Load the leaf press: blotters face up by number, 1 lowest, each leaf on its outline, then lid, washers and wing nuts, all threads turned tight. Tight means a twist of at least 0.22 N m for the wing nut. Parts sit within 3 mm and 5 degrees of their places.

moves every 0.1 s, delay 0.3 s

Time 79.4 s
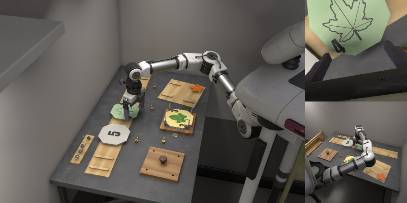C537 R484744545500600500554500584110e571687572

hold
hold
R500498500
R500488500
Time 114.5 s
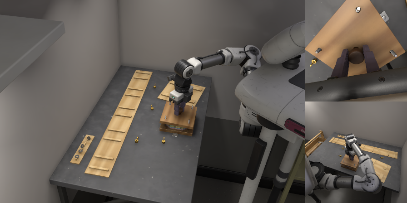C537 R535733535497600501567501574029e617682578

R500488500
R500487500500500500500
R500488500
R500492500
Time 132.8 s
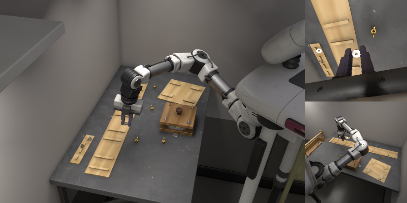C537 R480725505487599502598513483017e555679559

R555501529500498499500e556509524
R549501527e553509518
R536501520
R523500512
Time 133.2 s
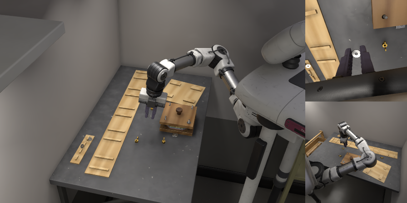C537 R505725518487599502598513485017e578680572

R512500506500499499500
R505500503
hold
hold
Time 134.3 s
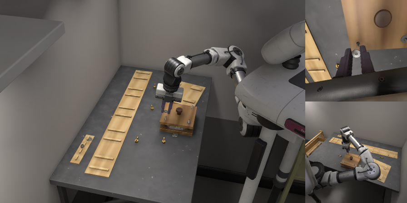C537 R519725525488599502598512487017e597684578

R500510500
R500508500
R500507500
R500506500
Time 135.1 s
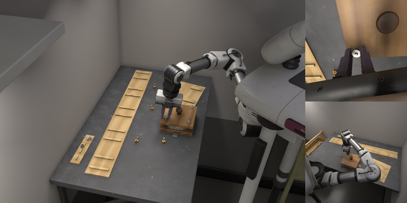C537 R519733526488599502598512487017e597688579

hold
hold
hold
hold
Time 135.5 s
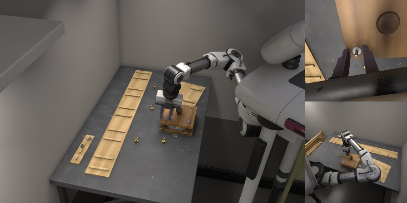C537 R519734526488599502598512487026e597688580

hold
R500493500
R499486500500499500497
R490484497500495500500
R479487494500489499500e478493495
R465494490500482498500e462498492
R454501487500476498500e451505489
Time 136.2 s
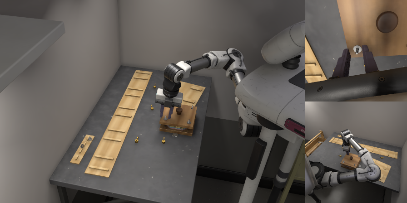C537 R519731526488599502598512487026e597687579

R446506485500472498500e446508485
R443508484500470498500
R442509484500469498500
R442509484501469498500
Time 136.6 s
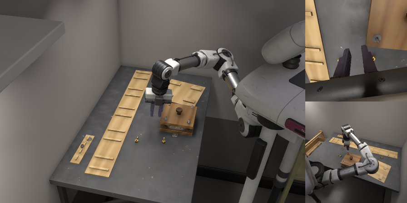C537 R505728522490600499599510512023e582687576

R442509485502469499500e450507467
R441509484502469500500e452505462
R441509485502470499500e453505456
R442510485502470499500e455505451
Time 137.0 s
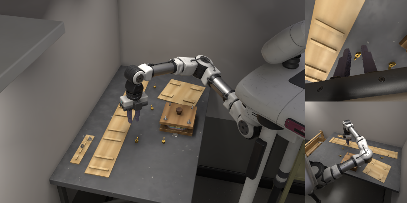C537 R481732515496600496584506554023e558691566

R445509486501471500500e460505449
R451508487501474501500e465504448
R463506491502481501500
R475503494502487501500
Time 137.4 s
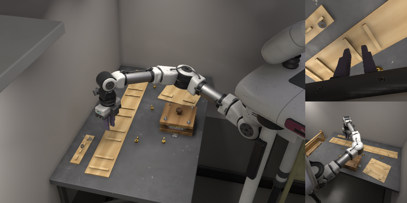C537 R456736509500600498552502586023e537693547

R488501498501493501500
hold
R499500501
hold
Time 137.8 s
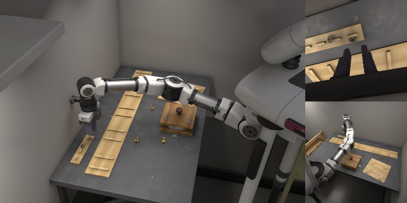C537 R440738505500600500524500597023e526695528

hold
R499510499
R498520499
R498524499
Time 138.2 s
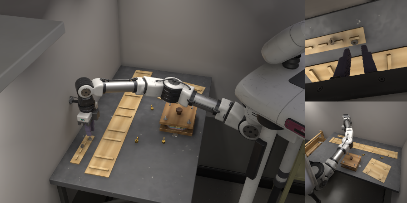C537 R439738505500600500522500598023e525695527

R499520499500500500492
R500511500
hold
hold
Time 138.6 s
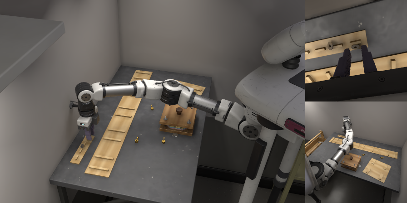C537 R438745504500600500522500598023e525699527

hold
R500500499500500500497
R500498499
R500488500
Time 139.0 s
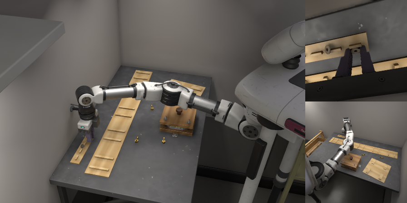C537 R438748504500600500522500598016e525700528

R500479500500501500500
R501482499500505500500
R502490500500511500500e502492501
R502496500499518500500e503494504
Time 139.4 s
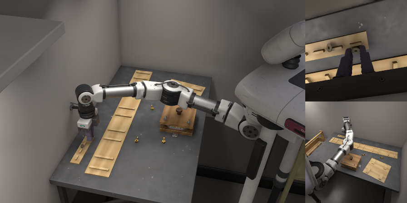C537 R438744504500600500522500598016e525699528

R502497499498525500500
R501498498499530500500
R500499498499532501500
R499500498499533501500
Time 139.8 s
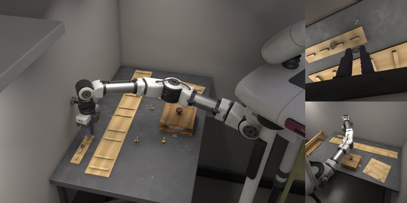C537 R439740504500600500537500593016e525696527

R499500500499533501500e501497503
R497500500499533501500
R496499500499533501500
R495500500499532501500
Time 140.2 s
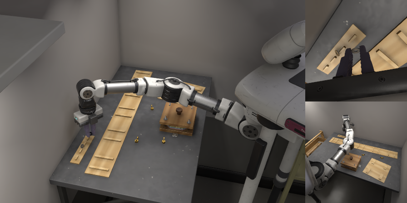C537 R439740503498600498579503562016e526696529

R494500501500532501500
R493500501500530501500
R494500501500527501500e498496494
R495500500500520501500
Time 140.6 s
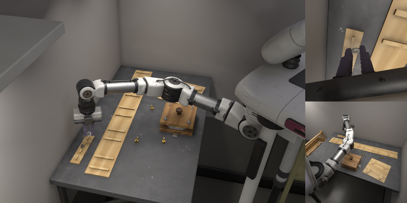C537 R437740503495600499597505524016e526696529

R496500501501514501500
R497508500501508501500
R499514500
R500514500
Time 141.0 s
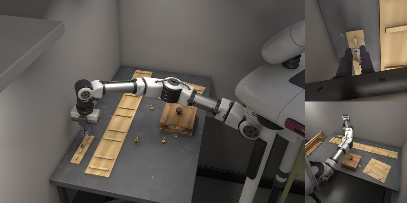C537 R434740503493600501598507482016e525695526

R500509501
R500507500
R500506500500500500510
R500504500500500500506
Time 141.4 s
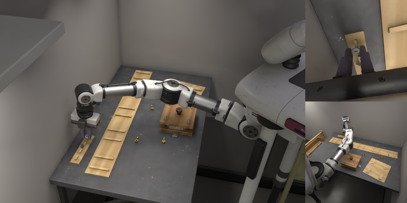C537 R434745503493600502597508478016e525697527

hold
hold
hold
hold
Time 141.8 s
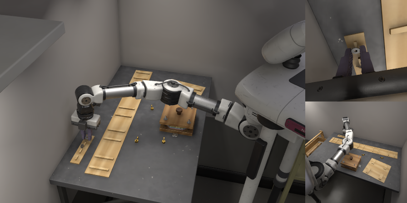C537 R434746504493600502597508478016e525698527

hold
hold
R500500500500500500492
hold
hold
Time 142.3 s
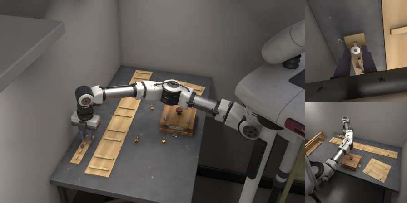C537 R434747504493600502597507478022e525698527

hold
R500488500
R501474500
R504459501
R507453503e503474495
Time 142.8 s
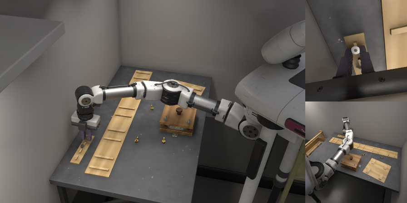C537 R434746504493600502597507478016e525698527

R514460505
R522475507
R534489513
R546497517e532495553
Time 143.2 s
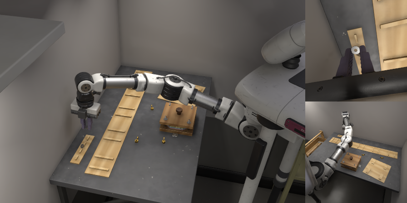C537 R436729504493600502597508478016e526691525

R557500520e542496558
R563500522e545497554
R564500523e549499549
R564500523e550500543
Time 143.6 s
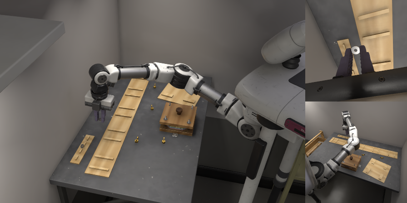C537 R449724509492600502597508478016e535687542

R564501522e552502538
R564501522e554503533
R564501523500500499500e556505529
R564501523e562496523
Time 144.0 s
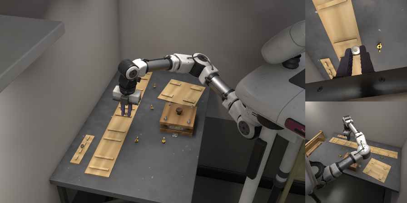C537 R480724519492600502597508478016e557686563

R564501522e568490517
R565500522e569497513
R565500523e568508510
R563501523500500499500e572504503
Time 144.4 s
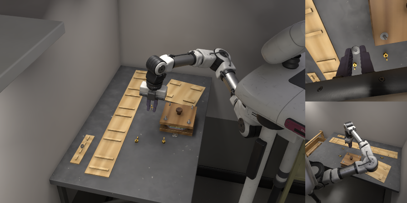C537 R504724528492600502597508478016e582686576

R561501521e574500495
R556500519e567505491
R542500514e548508491
R526500510e534501491
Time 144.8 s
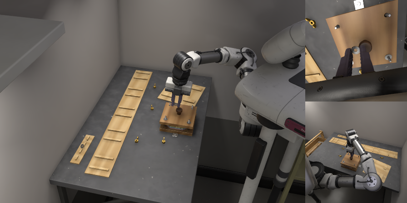C537 R531725537492600502597508478016e612686580

R513500505e520492491
R506500502e511490493
R502500501500500499500e504492496
hold
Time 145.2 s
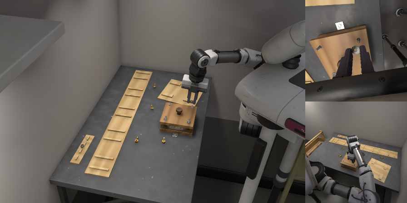C537 R549724543492600502597508478016e635688576

hold
R500507501
R500513502
R500514502
